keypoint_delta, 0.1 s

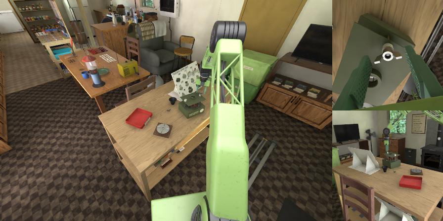R 309 703 989, 0 100 0, 95 0 -32, 54. Base. Head -8 43. Camera 892, 0 68 73, 100 0 0

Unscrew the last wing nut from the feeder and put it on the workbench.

R501501500523500494477500507 E499500
